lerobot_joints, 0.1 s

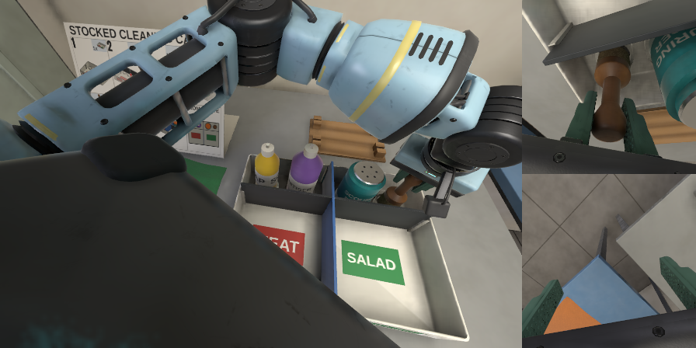R joints 19 116 24 108 -62 93 -153, 407 -433 1086, 0 0 -100, 0 100 0, 110. L joints 129 5 -103 86 81 -77 83, 556 -38 922, 34 1 -94, 0 100 1, 28. Torso joints 386. Base. Head 40 54. Camera 177 47 1279, 44 38 -81, 65 -76 0
{"right_j1.pos": 18.5, "right_j2.pos": 115.6, "right_j3.pos": 23.6, "right_j4.pos": 108.4, "right_j5.pos": -62.1, "right_j6.pos": 93.0, "right_j7.pos": -153.2, "right_grip.pos": 100, "left_j1.pos": 128.6, "left_j2.pos": 5.1, "left_j3.pos": -102.5, "left_j4.pos": 86.1, "left_j5.pos": 80.8, "left_j6.pos": -76.5, "left_j7.pos": 83.0, "left_grip.pos": 26, "t1.pos": 386.0, "forward.pos": 0.0, "left.pos": 0.0, "turn_left.pos": 0.0, "pan.pos": 40.2, "tilt.pos": 54.4}

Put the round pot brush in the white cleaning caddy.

{"right_j1.pos": 18.5, "right_j2.pos": 115.6, "right_j3.pos": 23.6, "right_j4.pos": 108.4, "right_j5.pos": -62.1, "right_j6.pos": 93.0, "right_j7.pos": -153.2, "right_grip.pos": 100, "left_j1.pos": 128.1, "left_j2.pos": 5.1, "left_j3.pos": -102.8, "left_j4.pos": 86.0, "left_j5.pos": 80.3, "left_j6.pos": -76.2, "left_j7.pos": 83.0, "left_grip.pos": 0, "t1.pos": 386.0, "forward.pos": 0.0, "left.pos": 0.0, "turn_left.pos": 0.0, "pan.pos": 40.2, "tilt.pos": 54.4}
